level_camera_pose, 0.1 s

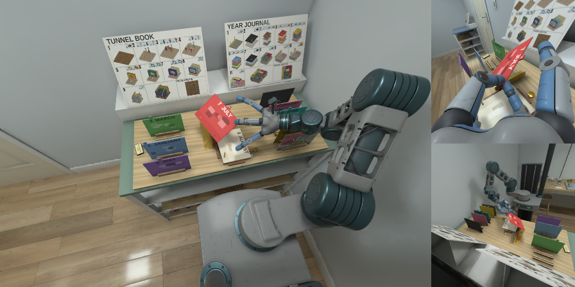R 95 561 454, -93 28 23, 36 78 51, 0, tips 0 -8 156, 98 0 156, 0 8 157, -109 0 151. Base. Head -10 58. Camera 738, 0 85 53, 100 0 0
R524640363407528523536578551000t500500500i500500500m500500500r500500500 B500500500 E500500

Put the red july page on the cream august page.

R532646353408527529535588532000t500521486m500467474
